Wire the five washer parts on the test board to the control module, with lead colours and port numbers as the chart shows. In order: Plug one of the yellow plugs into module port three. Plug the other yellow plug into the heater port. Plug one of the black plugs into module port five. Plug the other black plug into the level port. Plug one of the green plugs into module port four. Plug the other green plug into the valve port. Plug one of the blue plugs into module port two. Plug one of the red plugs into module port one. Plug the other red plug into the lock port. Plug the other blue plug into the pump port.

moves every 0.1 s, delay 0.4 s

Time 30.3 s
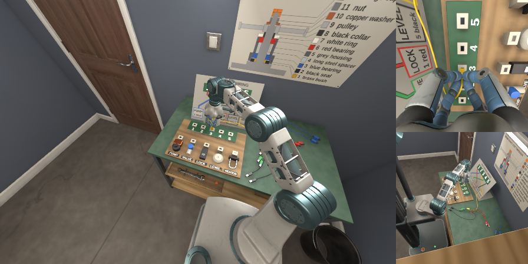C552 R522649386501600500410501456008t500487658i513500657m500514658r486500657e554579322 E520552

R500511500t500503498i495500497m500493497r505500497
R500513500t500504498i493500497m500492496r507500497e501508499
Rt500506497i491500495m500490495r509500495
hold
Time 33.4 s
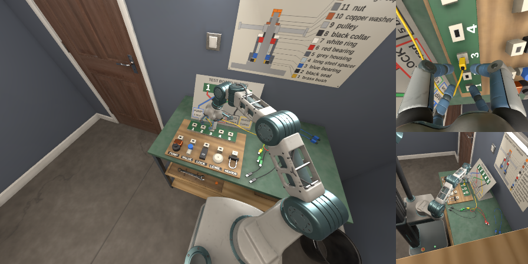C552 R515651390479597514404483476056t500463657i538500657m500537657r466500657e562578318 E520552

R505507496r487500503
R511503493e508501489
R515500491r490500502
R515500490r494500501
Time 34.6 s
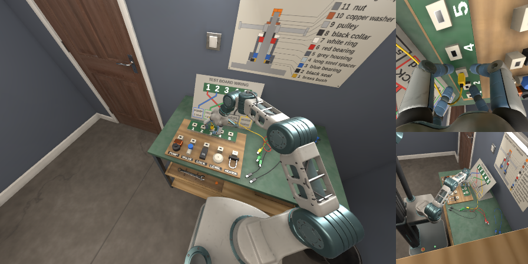C552 R523655385475595518405478479056t500463657i538500657m500537657r458500658e569577310 E520552

R497501502494488487500
R496502502493487485500
R496501502493488486500
R497500501494490488500t500505500i494500500m500494500r506500500
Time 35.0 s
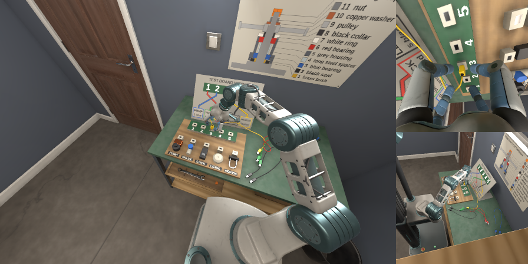C552 R523647385478597515405483475056t500463657i538500657m500537657r462500657e568574311 E520552

R498500501496494493500t500511500i488500500m500488500r512500500e484510509
Rt500511500m500488500r512500500
Rt500511500i488500500m500488500r512500500
Rt500511500i488500500m500488500r513500500
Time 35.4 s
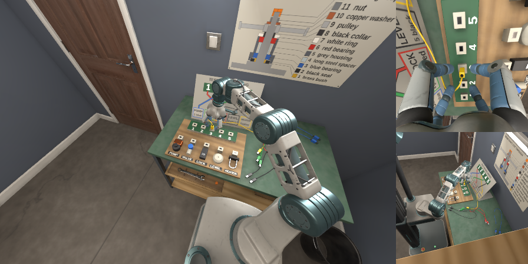C552 R523648385496600503409497460056t500463657i538500657m500537657r462500657e560577319 E520552

Rt500511500i488500500m500488500r513500500
Rt500507500i493500500m500494500r507500499
Rt500504498i494500497m500494497r507500497
Rt500504500i495500500m500496500r505500499
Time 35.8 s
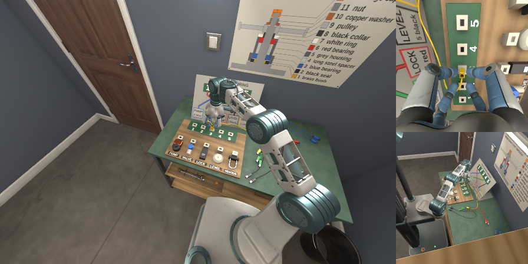C552 R522648385500600500410500457030t500476657i525500657m500524658r475500658e556581321 E520552

Rt500502500i497500499m500496499r504500499
Rt500504499i494500498m500493497r508500497
Rt500502500i499500500m500498500r503500500
Rt500502499i497500499m500496498r504500498
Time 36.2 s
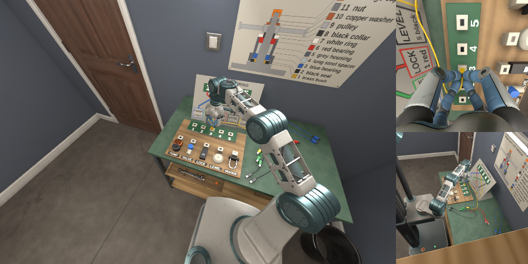C552 R522648385500600500410500457011t500485656i515500656m500515657r484500657e556580321 E520552

Rt500504498i493500497m500492496r508500496
R500501500t500501500i499500500m500498499r503500499
R500505500t500503499i495500498m500494497r507500497
R500508499t500505498i491500496m500490495r511500495
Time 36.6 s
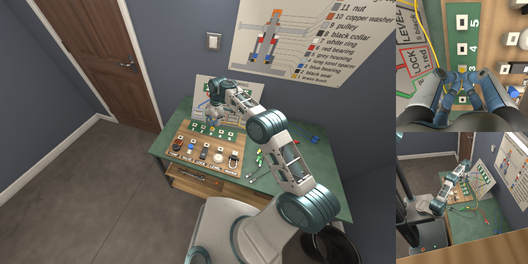C552 R522648385500600500410500457007t500488657i512500657m500513657r486500657e556580321 E520552

R500510499t500499501i502500501m500501501r499500500
R501510500t500501500i497500499m500497499r504500499
R502511500t500503498i494500497m500494497r507500496
R501510500r508500496
R501509500
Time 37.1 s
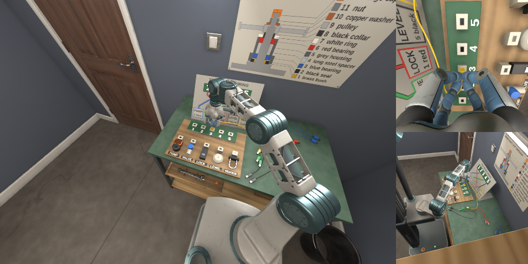C552 R522650385500600500410500457004t500489656i511500656m500512656r487500657e556581321 E520552

Rt500503499i497500499r507500497
R501505500t500497500i504500501m500500499r500500499
R501502500t500486502i516500503m500513501r488500501
R502500500t500478502i524500503m500521501r479500501
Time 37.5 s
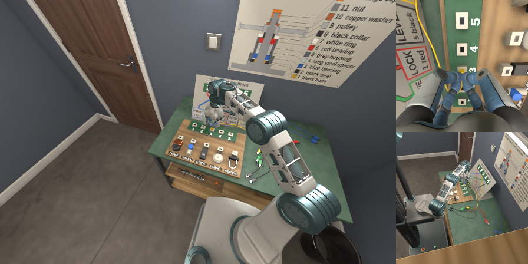C552 R522651386500600501410500456004t500489656i509500655m500512657r487500657e555581322 E520552

R501498500t500480501i526500503m500520501r478500501
R499496500i516500501r481500500
R499497500i507500500r487500499
R500498500
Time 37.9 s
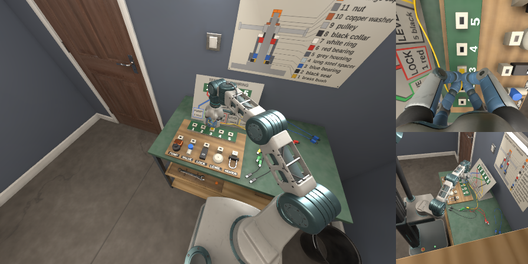C552 R522651385500600501410500457010t500486656i510500654m500515657r485500656e556581321 E520552

R500497500
R500497500r498500500
Rr500500501
R500499500r502500501
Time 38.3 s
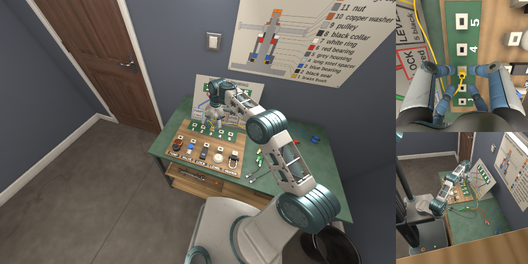C552 R522650385500600500410500457049t500466657i535500657m500534658r463500657e556581321 E520552

Rr503500501
Rr503500501
Rr504500500
hold
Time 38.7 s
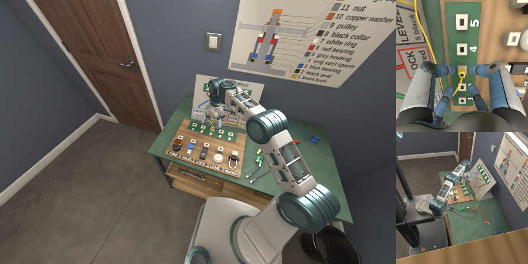C552 R522649385500600500410500457050t500466657i535500657m500534658r460500657e556580321 E520552

hold
hold
Re500508501
Rr501500500e499518501
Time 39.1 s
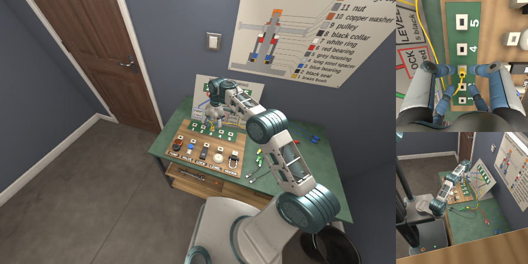C552 R522649385500600500410500457050t500466657i535500657m500534658r464500658e555580321 E520552

hold
hold
Re496535501
hold
hold
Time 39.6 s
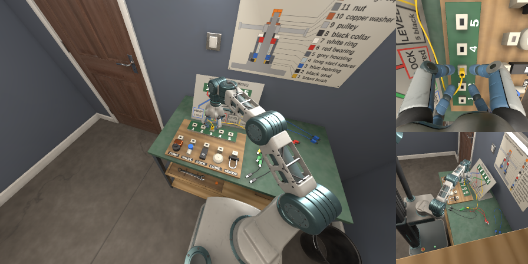C552 R522649385500600500410500457050t500466657i535500657m500534658r464500657e555582321 E520552

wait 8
Re493538500
R500496500
R500480500
R500463500
R500459500498505501500e451494519
R502463500495511503500
R505463490491518506500
R512460480489524507500
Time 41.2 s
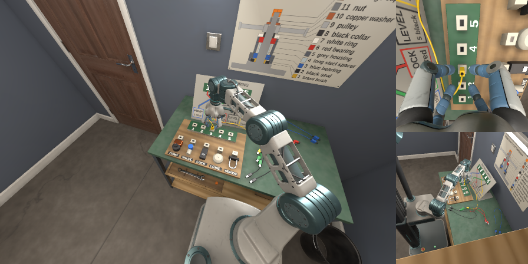C552 R522643385500600500410500457050t500466657i535500657m500534658r465500657e555579321 E520552

R525477480489524504500
R539496482487523502500
R543503481487523502500e525493501
R542503480487522502500
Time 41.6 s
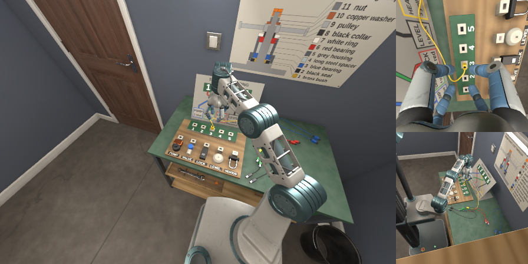C552 R525631386496600495405495468050t500466657i535500657m500535658r465500657e548576326 E520552

R541503480486521501500
R541503481485521500500
R541503481485521500500
R541503480485521499500
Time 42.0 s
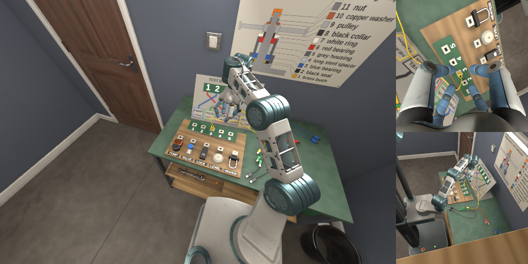C552 R538625378486597482401486504050t500466657i535500657m500535658r465500657e555569326 E520552

R541503480484521499500
R540503481484520498500
R540504482484519497500
R540505481483518497500
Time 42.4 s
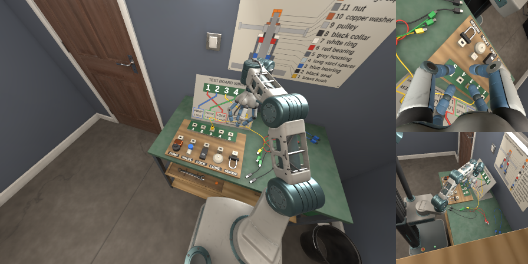C552 R555626369477592469408489537050t500466657i535500657m500535658r465500657e566567326 E520552

R538508481483517496500
R535512483484516496500
R525517488487513496500
R515520494491509497500
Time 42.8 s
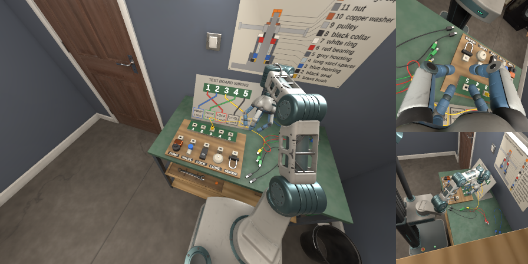C552 R572627361468584457423503564050t500466657i535500657m500535658r465500657e577566325 E520552

R505513498495504498500
R501505499
hold
R500500500
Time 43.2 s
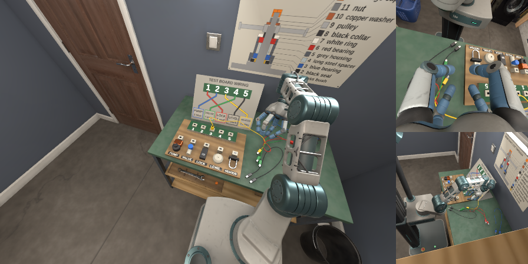C552 R586632353460575447441524577050t500466657i535500657m500535658r465500657e587569326 E520552

hold
hold
R509498500497503499500
R516500499493506498500e509504504
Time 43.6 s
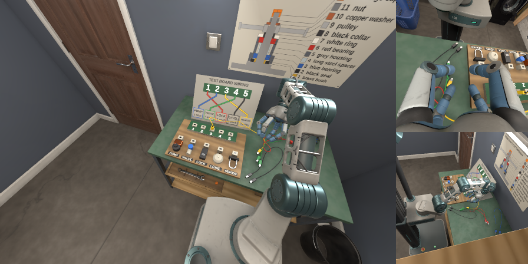C552 R588636353460573445444528578050t500466657i535500657m500535658r465500657e588571328 E520552

R516513499489510497500e509512512
R509526500486512495500e506520518
R504531501485512494500e504525520
R503530500486511495500e502525519
R502528500490507496500
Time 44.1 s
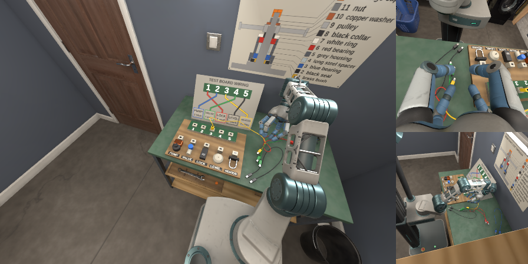C552 R592636353458570442450535579050t500466657i535500657m500535658r465500657e591573331 E520552

R501524500495504498500
R500514499
R500504499500500499500
hold
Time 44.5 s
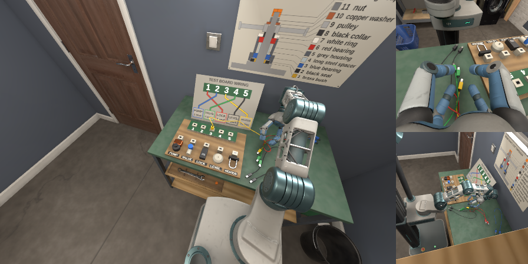C552 R594646352452561437465553577050t500466657i535500657m500535658r465500657e592581337 E520552

hold
hold
hold
R496515496500498500500t500505500i495500500m500495500r505500500
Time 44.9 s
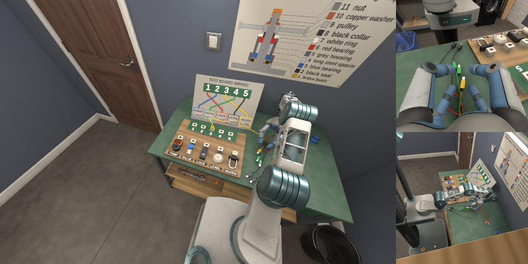C552 R594653352452559435468557576050t500466657i535500657m500535658r465500657e593586339 E520552

R493527493500495500500
R494520495t500505500m500495500r505500500
Rt500504500i495500500m500495500r505500500
R501500499t500502499i497500499m500496499r503500499
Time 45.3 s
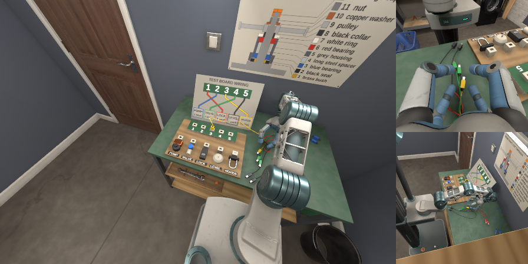C552 R594654352452559435468557576050t500466657i535500657m500534658r465500657e593586339 E520552

R501501500t500504499i493500498m500493498r507500498
R500509500t500501499i498500499m500498499r502500499
R499516500t500503500i496500499m500495499r505500499
R499513500t500503501i493500501m500498501r502500501
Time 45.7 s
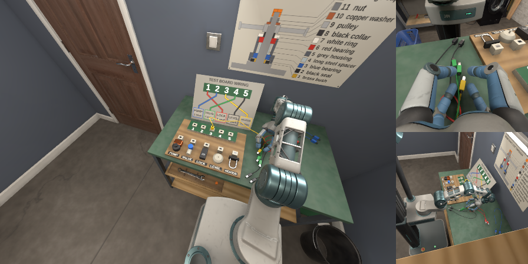C552 R592660350455559433465557574038t500472657i529500657m500528658r471500657e590588341 E520552

R500506501
Rt500503500i498500501m500503501r502500501
R501501500t500505501i498500501r503500501
Rt500504500r504500500
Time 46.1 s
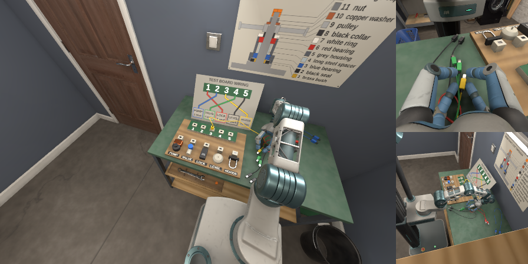C552 R592665350455559433465557574030t500474657i525500656m500524656r476500656e590591342 E520552

Rt500501499i498500499m500497499r501500499
Rt500504498i492500497m500489497r507500497
R500498500i492500497
R500490500
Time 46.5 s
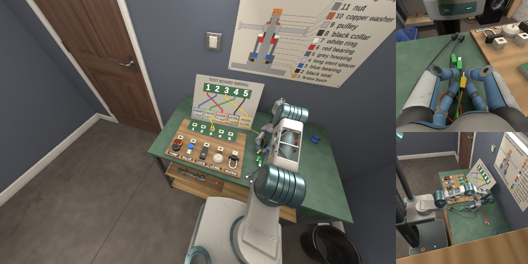C552 R593666350455559433465557574028t500479658i520500657m500526657r478500657e590592343 E520552

R500481500i497500499
R500475500
R499474500r506500498
R500483500
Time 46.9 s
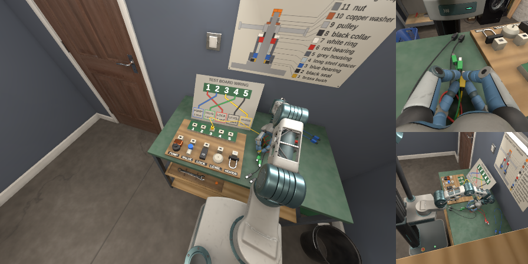C552 R593665350455559433465557574019t500483656i514500655m500522657r481500656e590592342 E520552

hold
Ri499500500
R499500500
Rt500501500
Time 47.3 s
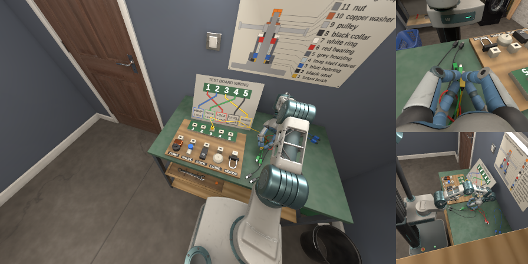C552 R593655350455559433465557574019t500484656i512500655m500522657r481500657e590585340 E520552

Rm500492498
hold
Rt500497502i508500503m500497500r500500501
Rm500496500
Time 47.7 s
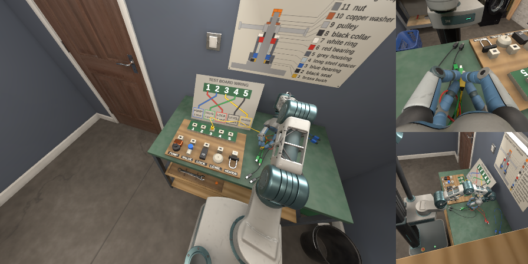C552 R592655350455559433465557574019t500484656i511500655m500522657r481500657e591584339 E520552

hold
Ri503500501m500495499r502500500
Rm500494498
Rr504500499
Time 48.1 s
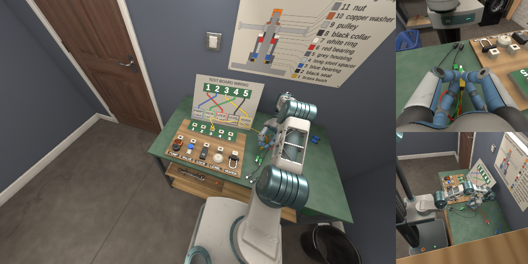C552 R592655350455559433465557574020t500483657i514500656m500522658r480500658e591584339 E520552

Rm500494497
Rm500494497
Rm500493497r505500498
Rm500493497
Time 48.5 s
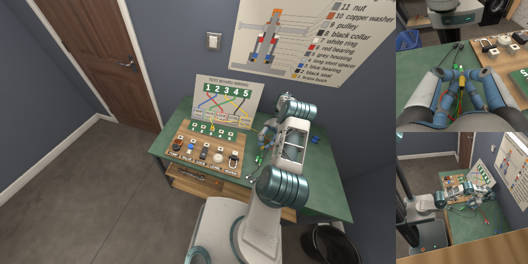C552 R592655350455559433465557574020t500482658i519500657m500521659r479500659e591584339 E520552

hold
Rm500493496r506500497
hold
R499497500m500492496r507500497
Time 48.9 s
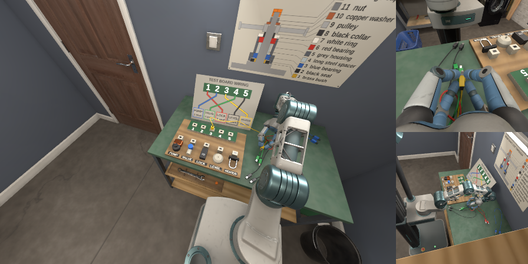C552 R592655350455559433465557574020t500482658i519500657m500520658r479500659e591584339 E520552

R494485502499501495500
R487472505497503489500r507500497
R479470506496505482500m500491496
R475476506496506478500
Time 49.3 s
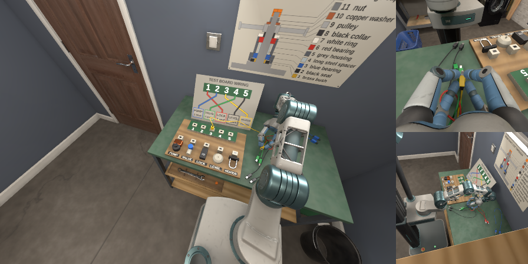C552 R592654350455559433465557574020t500482658i519500657m500520658r480500658e591584339 E520552

R473486505497506477500
R474494504498507477500r508500497
R475498503498507476500m500490496r508500496
R475499502499507476500
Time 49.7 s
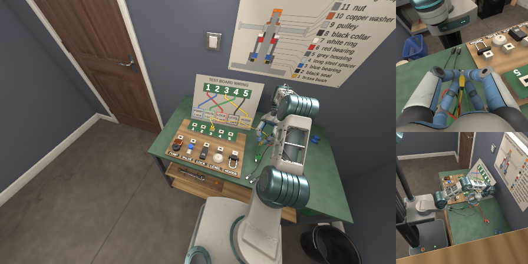C552 R586644352464564433482566573020t500482658i519500657m500520658r480500658e585577337 E520552

R476499500501508476500r508500496
R476499498503508476500
R478499497504508477500m500489495r509500496
R480499497505508477500
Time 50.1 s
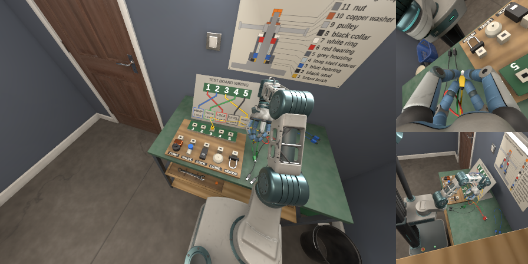C552 R574642354484573434517568571019t500482658i519500657m500520658r480500658e572568333 E520552

R481499496506509477500
R483499495508509478500
R484499494509509479500m500489495
R485499493510509479500m500488495r510500496
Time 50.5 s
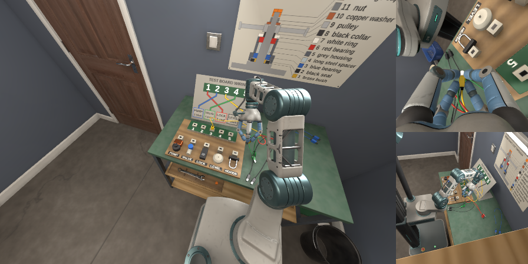C552 R566642353501578438544556571019t500482658i519500657m500520658r480500658e566564329 E520552

R485500492512509479500
R486501491513509480500
R487500491514508481500
R487501491514508482500r511500496
